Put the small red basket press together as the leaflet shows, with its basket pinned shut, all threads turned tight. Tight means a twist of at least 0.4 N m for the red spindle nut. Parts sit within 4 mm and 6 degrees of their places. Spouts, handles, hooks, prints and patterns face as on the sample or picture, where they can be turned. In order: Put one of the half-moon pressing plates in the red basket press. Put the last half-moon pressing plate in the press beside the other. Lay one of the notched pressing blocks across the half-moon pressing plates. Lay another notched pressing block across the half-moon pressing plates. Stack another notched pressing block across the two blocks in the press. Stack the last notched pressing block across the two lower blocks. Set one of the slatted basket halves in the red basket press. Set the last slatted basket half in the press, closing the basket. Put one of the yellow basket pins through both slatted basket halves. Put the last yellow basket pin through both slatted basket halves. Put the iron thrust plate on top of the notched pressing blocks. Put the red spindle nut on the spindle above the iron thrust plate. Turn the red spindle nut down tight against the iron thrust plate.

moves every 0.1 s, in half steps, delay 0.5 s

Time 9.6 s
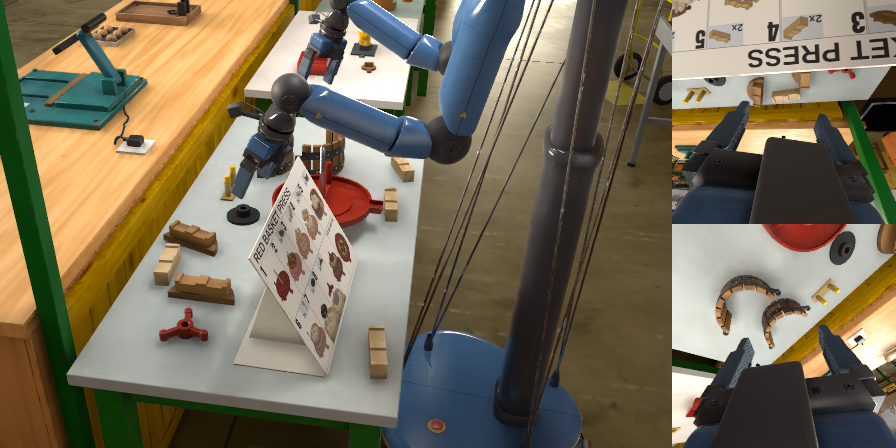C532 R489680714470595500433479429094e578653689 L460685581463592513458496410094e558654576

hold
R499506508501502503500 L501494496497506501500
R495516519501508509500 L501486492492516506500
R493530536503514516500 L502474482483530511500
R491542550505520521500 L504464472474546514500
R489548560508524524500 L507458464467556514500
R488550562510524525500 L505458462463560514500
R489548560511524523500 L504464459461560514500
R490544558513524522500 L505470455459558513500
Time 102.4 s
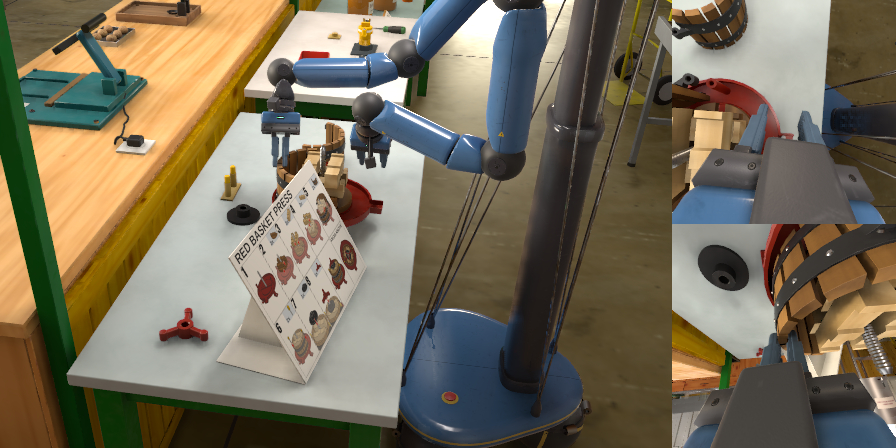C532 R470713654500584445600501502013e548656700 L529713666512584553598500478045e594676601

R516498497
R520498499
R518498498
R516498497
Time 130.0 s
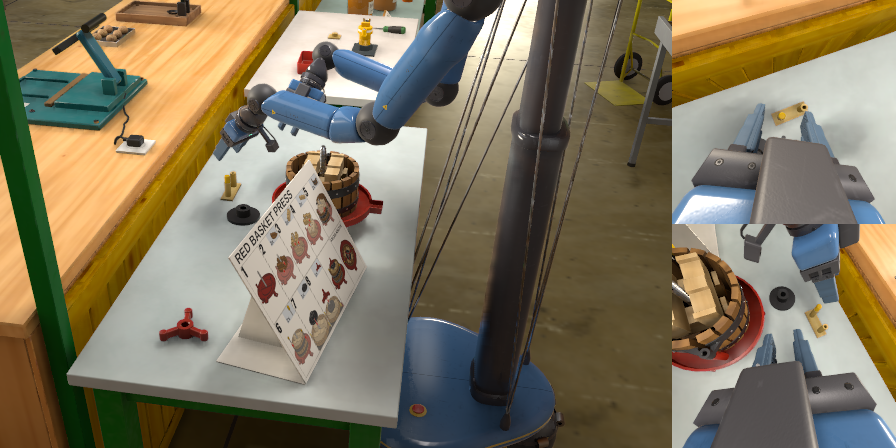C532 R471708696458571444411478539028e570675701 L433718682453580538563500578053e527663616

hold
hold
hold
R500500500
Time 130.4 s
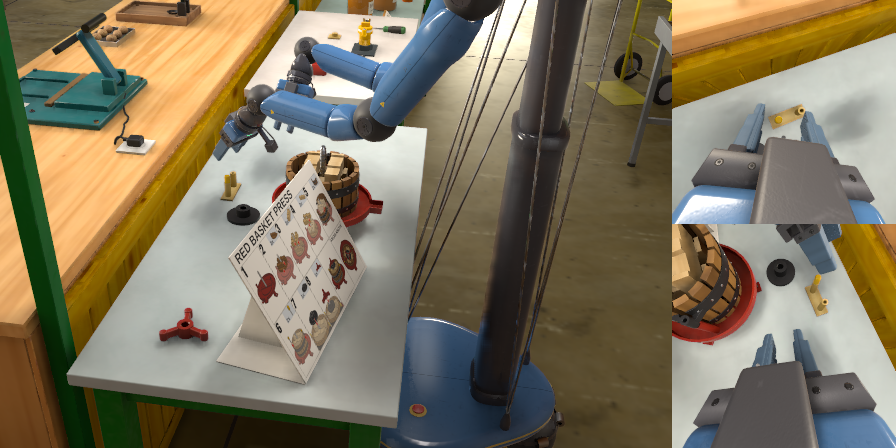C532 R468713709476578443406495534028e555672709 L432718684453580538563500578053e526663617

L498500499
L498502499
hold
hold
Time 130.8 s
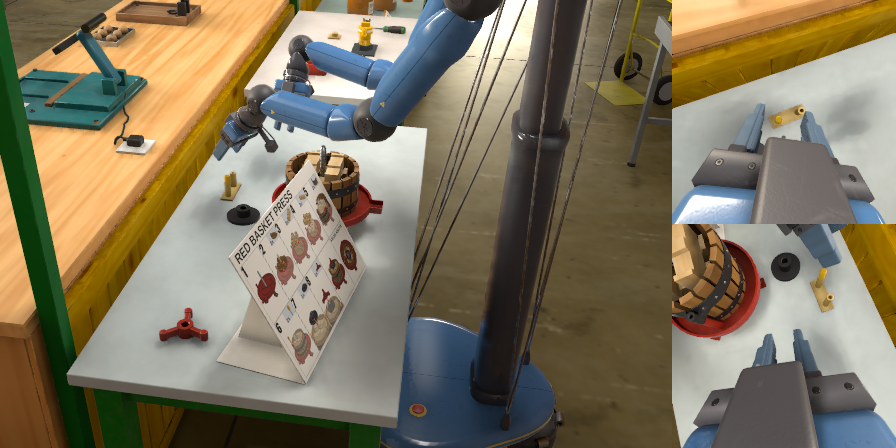C532 R469713709481580442405501532028e553671710 L432718684453580538563500578053e526663617

hold
L497514501500498500500
L495530502
L492544504
L492552504
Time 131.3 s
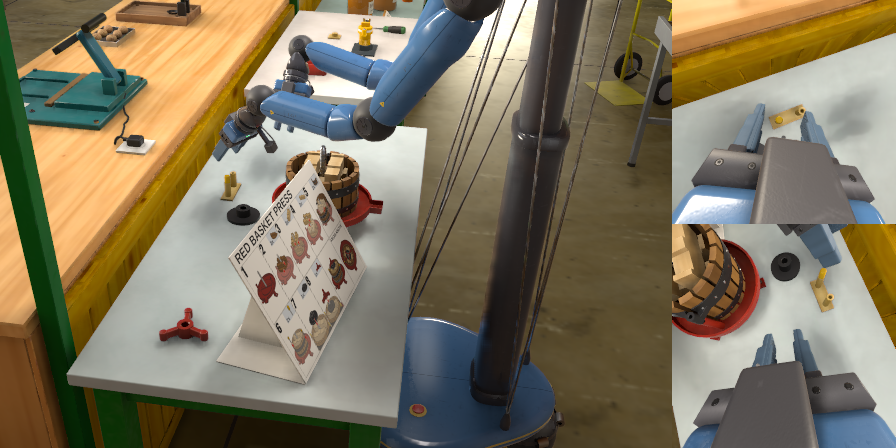C532 R469713709481580443405500532028e553671710 L432719684453580538563500578053e525662617

L494554504
L494548504
L497538503
L497526501
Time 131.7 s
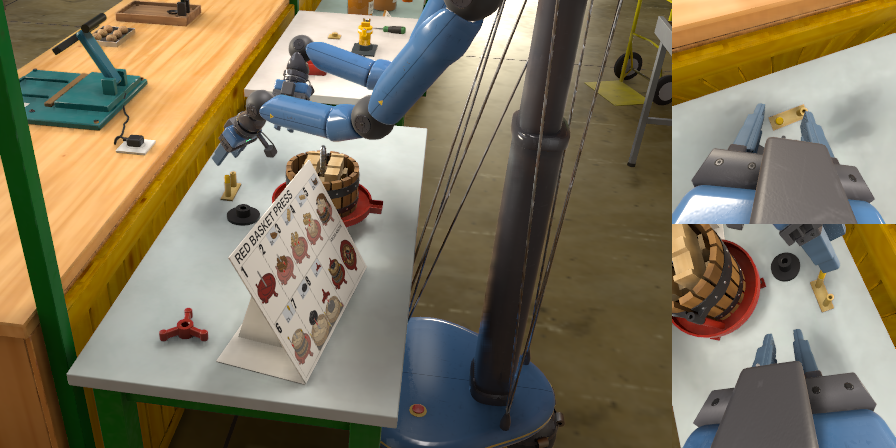C532 R469713709481580443405500532028e553671710 L431723684453580537562500578053e524662618

hold
L500502500
hold
hold
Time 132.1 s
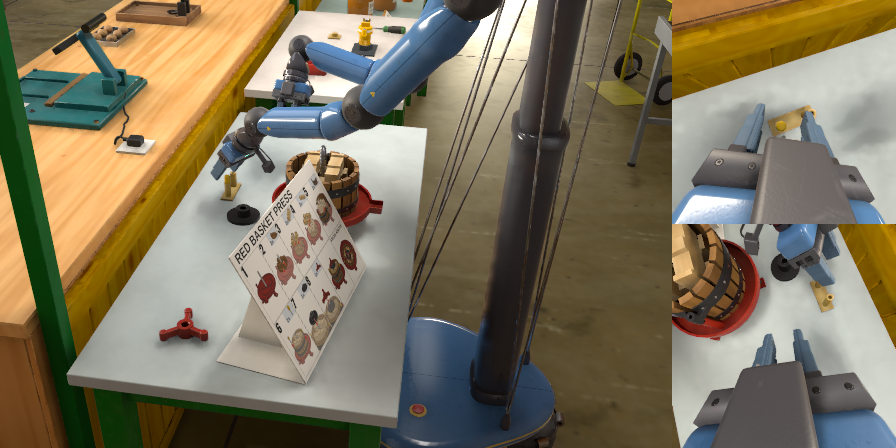C532 R469713709481580443405500532028e553671710 L430735685453580538562500578053e519657621

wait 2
L500500500500500500460
L500500500500500500460
L500498500500500500460
L500498500500500500460
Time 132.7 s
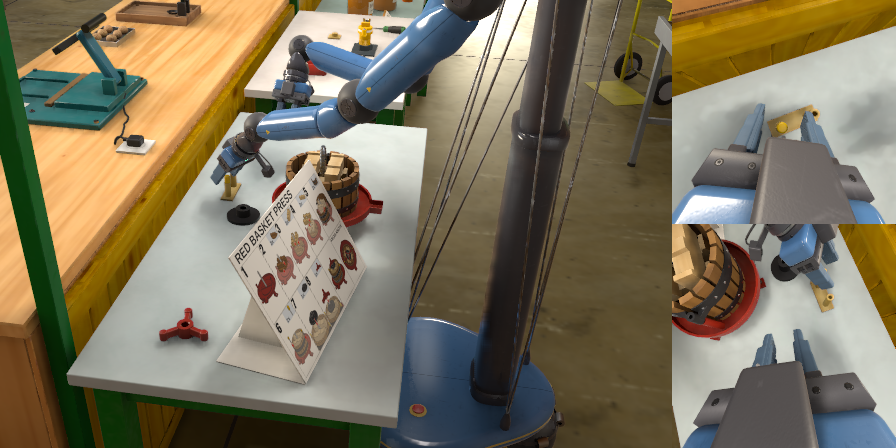C532 R469713709481580443405500532028e553671710 L429737685453580537562500578053e516655623

L500500500500500500467
hold
hold
hold
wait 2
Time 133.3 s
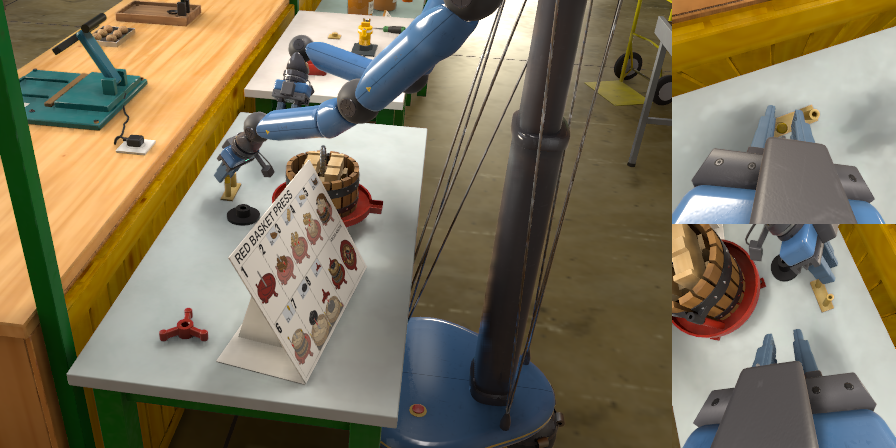C532 R469713709481580443405500532028e553671710 L429737685453580537562500578019e516655623

L503486499
L503468499
L500452500
L502442501
L511436500500504500500
L521434501500510500500
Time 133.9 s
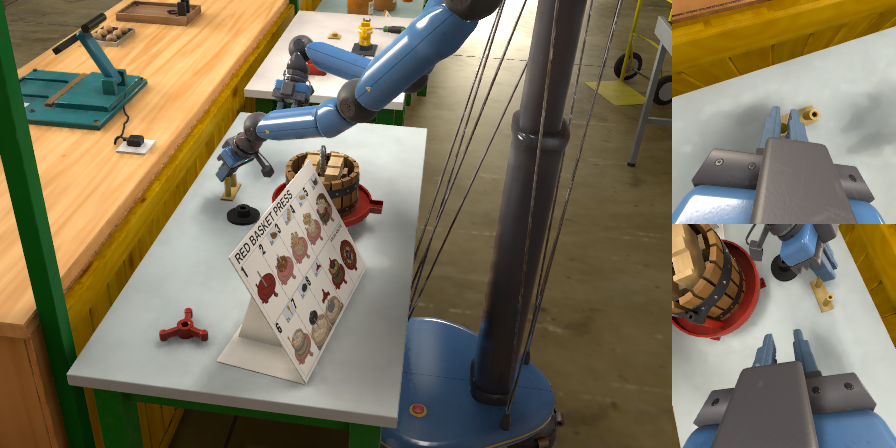C532 R469713709481580443405500532028e553671710 L429737685453580537562500578013e516655623

L535432502500516500500
L552428502500522500500
L568430501500528500500
L578436502500530500500
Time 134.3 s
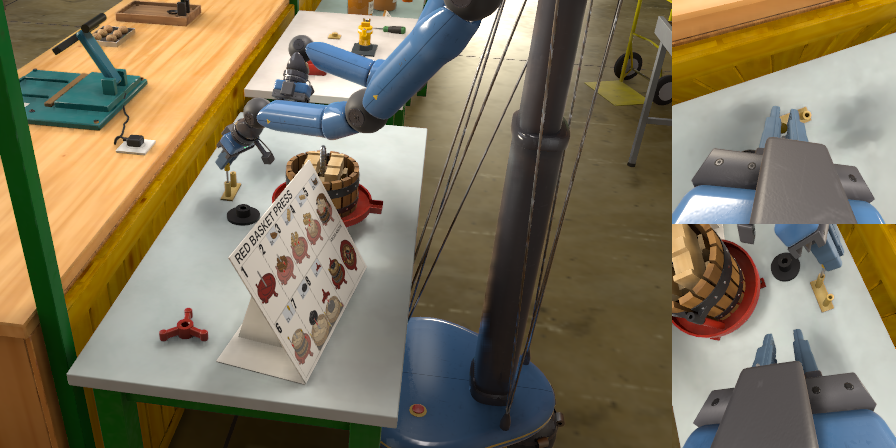C532 R469713709481580443405500532028e553671710 L430726685453580538563500578013e521659620

L588448504500532500500
L597462503500532500500
L601474502500532500500
L603484503501530498500
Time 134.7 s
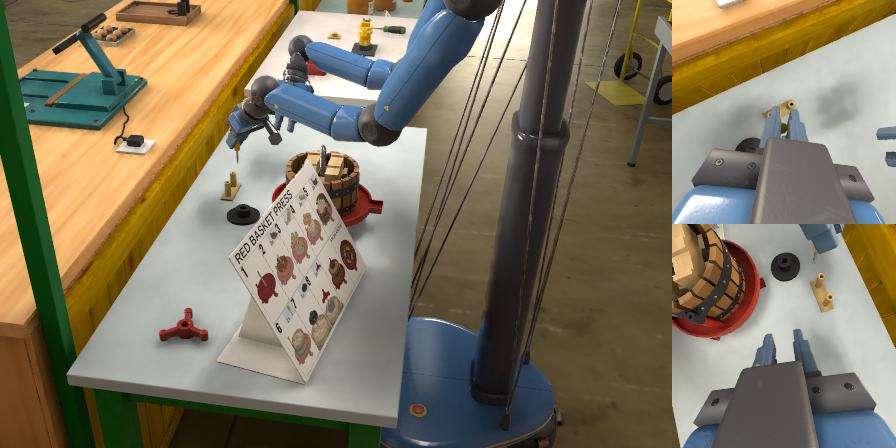C532 R469713709481580442405501532028e553671710 L439711685458580543573500569013e528665615

L606490502501530498500
L606494502500530500500
L606498502500530500500
L604500501501528498500
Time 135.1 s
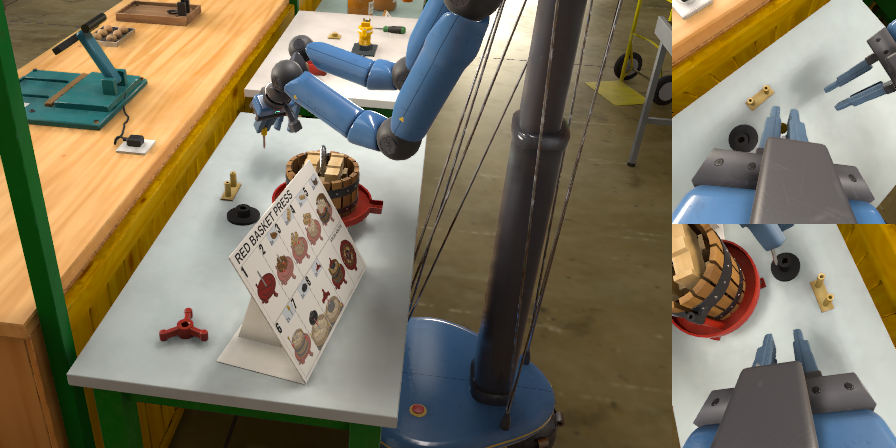C532 R469713709481580442405500532028e553671710 L459700686469580552586501550013e538670610

L591506501501526498500
L571512498501522498500
L542516496500512500500
L516518497500504500500
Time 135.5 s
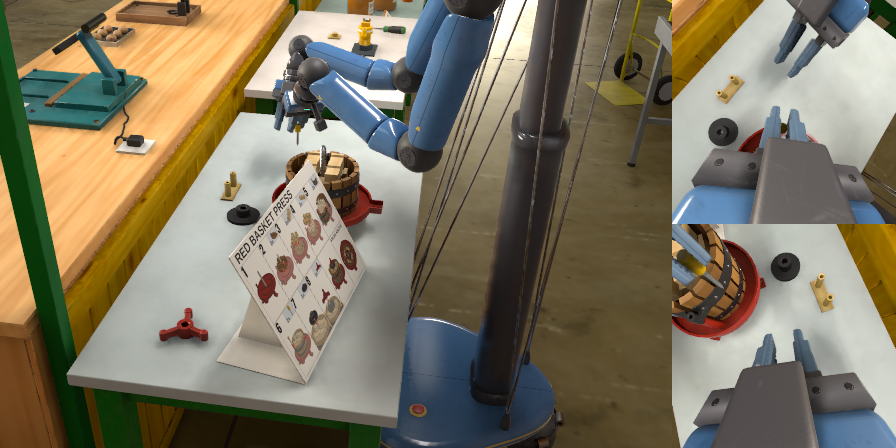C532 R469713709481580442405500532028e553671710 L481698686481580557595501530013e549674603

L503512499
hold
hold
hold
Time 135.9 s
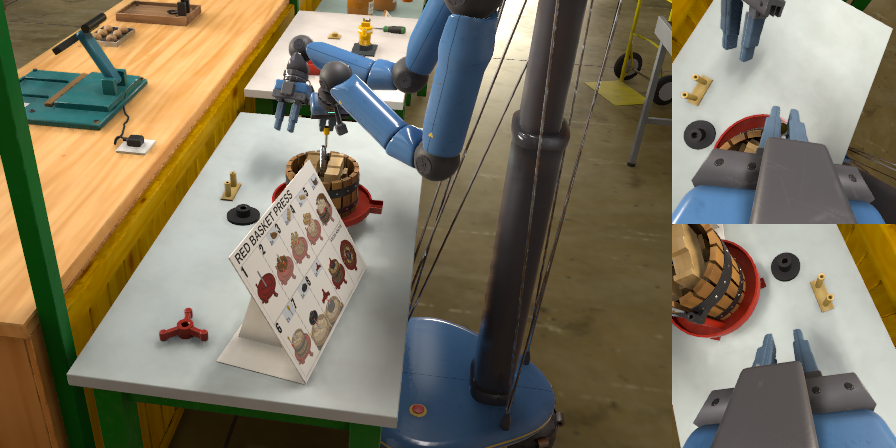C532 R469713709481580443405500532028e553671710 L499699685492580560599500513013e558675597

L500502500
L500506500
L500512500
L500516500
L500520500
L503522499
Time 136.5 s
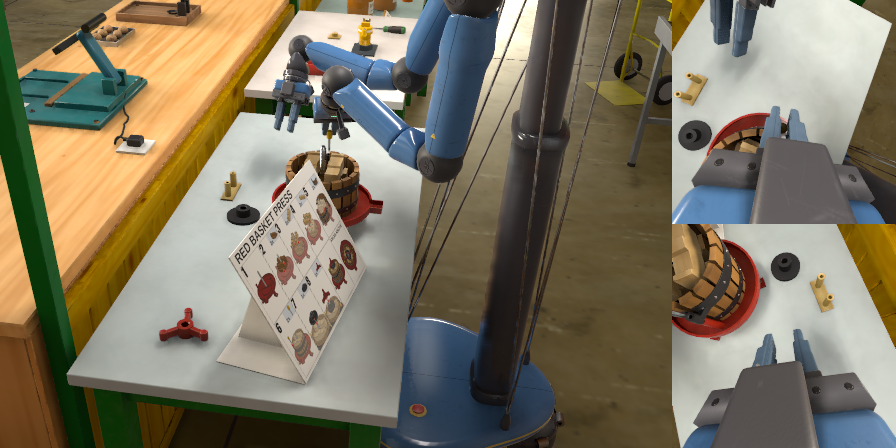C532 R469713709481580443405500532028e553671710 L500701685492580560599500512013e560676596

L503522499
L500520500
L500520500
L500518500
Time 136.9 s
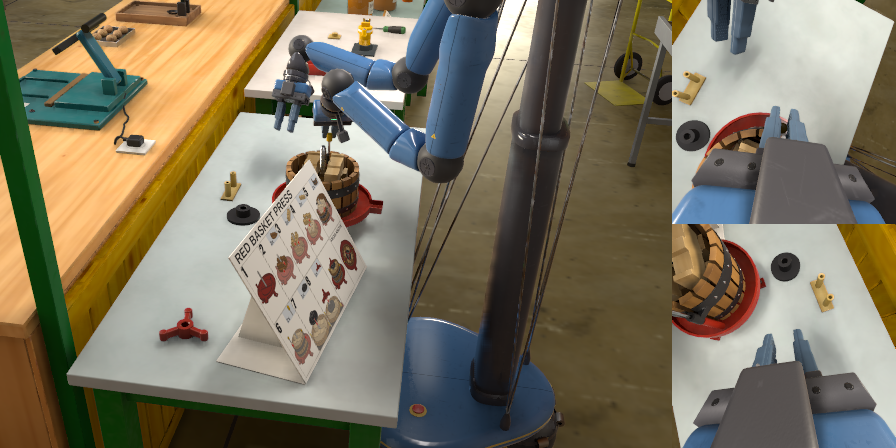C532 R469713709481580443405500532028e553671710 L500704685492580560599500512013e560676596

L500516500
L500514500
L500512500
L500510500
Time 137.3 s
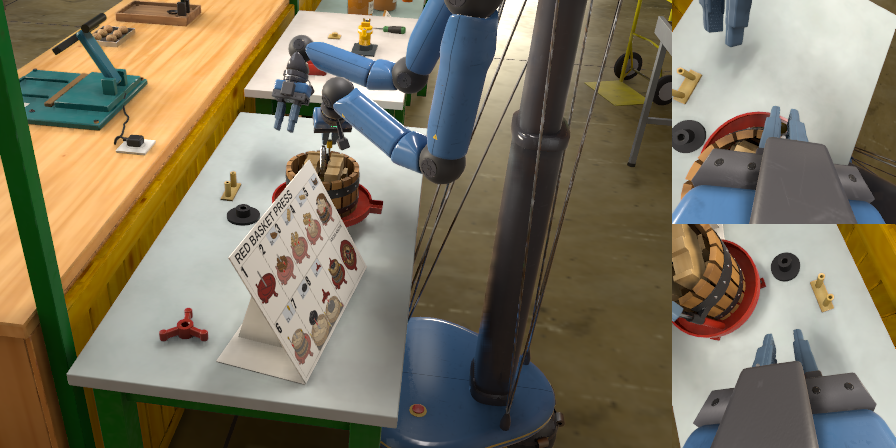C532 R469713709481580443405500532028e553671710 L500709685492580560599500512013e561676595

hold
hold
L500504500500500500515
hold
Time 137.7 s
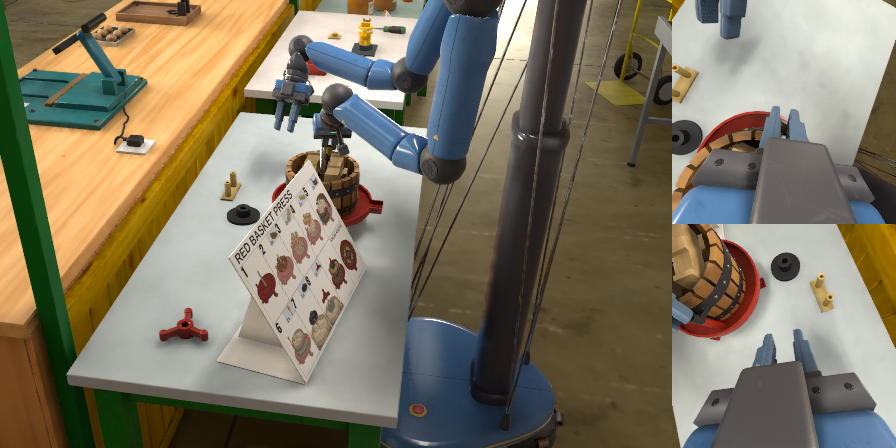C532 R469713709481580443405500532028e553671710 L500712685492580560599500512013e561676594

hold
hold
hold
hold
L501498498
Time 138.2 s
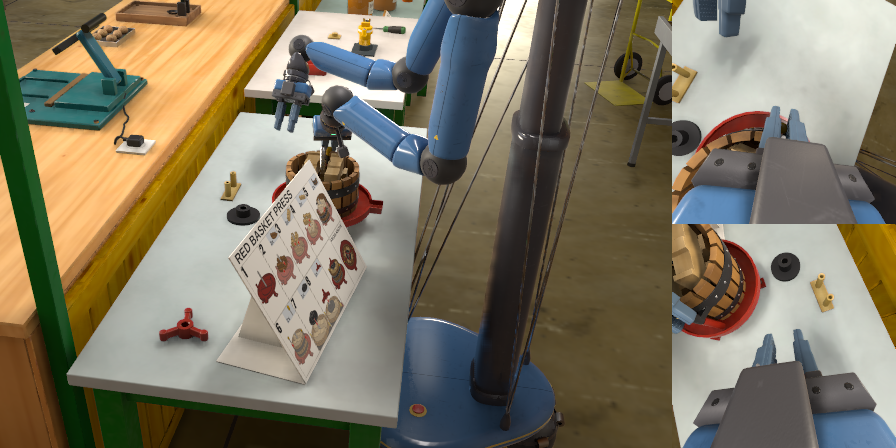C532 R469713709481580443405500532028e553671710 L500713685492580560599500512013e561676594

hold
hold
hold
R496504488500500500538 L499484496
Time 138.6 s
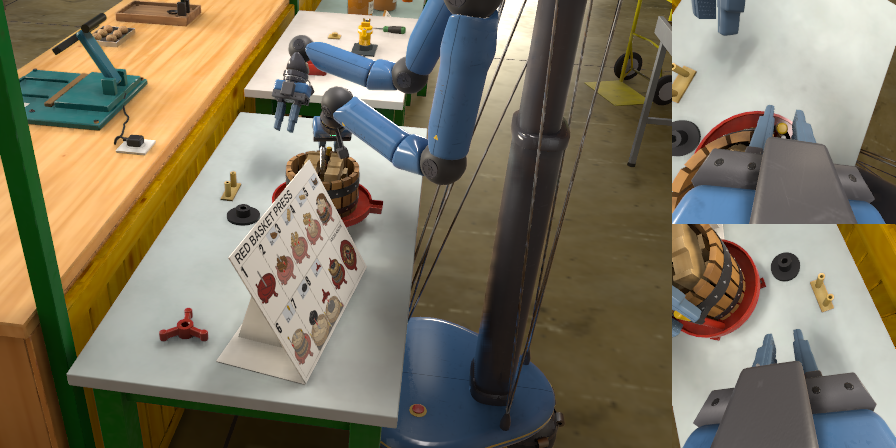C532 R469713709481580443405500532028e553671710 L500714685492580560599500512028e561676594

R489510473500502500500 L500466489
R478516450503504499500 L500452481
R470522430504504499500 L497444473500498500500
R465526419504504499500 L478446454500488500500
R462528416503504499500 L461452437500480500500
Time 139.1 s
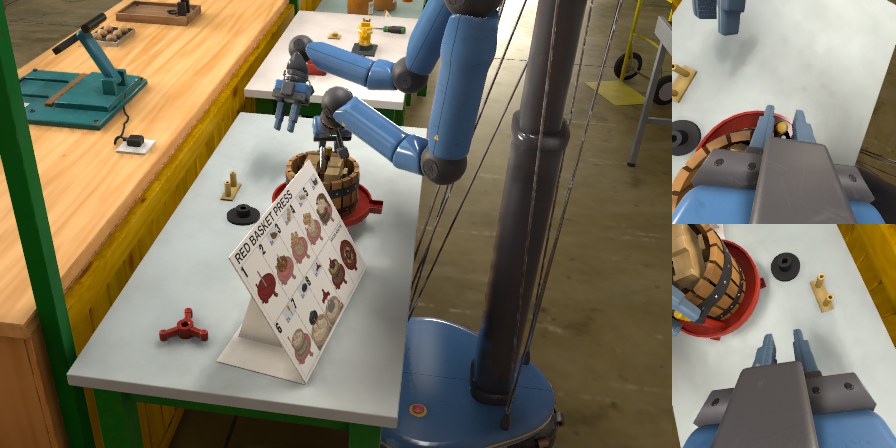C532 R469713709481580443405500532028e553671710 L500714685492580560599500512028e561676594

R460528416503506499500 L450456427500474500500
R462530416504506499500 L442456420499472502500
R463528414504504499500 L439456416497470501500
R463526419504504499500 L439456416497470501500
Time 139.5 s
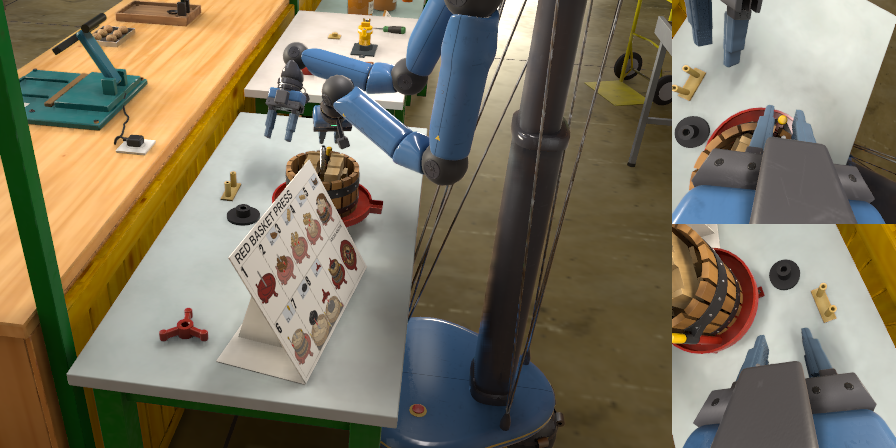C532 R464717699480581444406500534056e552671707 L500704681492580560599501513028e562676593

R468524429502506501500 L439458416499470502500
R474518442502504501500 L439458414499468502500
R483512460502502501500 L439456414497468501500
R489508477500502500500 L441456415497470501500
